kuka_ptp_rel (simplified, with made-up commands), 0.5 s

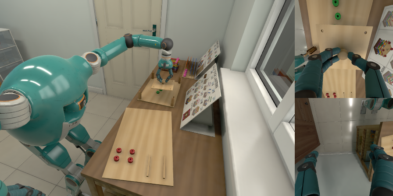R joints 116 122 -68 111 113 -104 -70, 365 -471 251, 0 0 -100, 0 100 0, 126, tips 0 -75 146, 12 74 147, -12 74 147. L joints 92 100 -53 97 -78 95 27, 490 443 162, 1 -1 -100, 100 7 1, 17, tips 0 17 145, 12 -16 146, -12 -18 146. Torso joints 345. Base. Camera 666 -491 666, -24 78 -57, 95 31 3

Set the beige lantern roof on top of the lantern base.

L: PTP_REL {A1 -6.74, A2 7.39, A3 -1.37, A4 -14.00, A5 2.98, A6 -3.26, A7 -23.30}
L: GRIP(2.3)
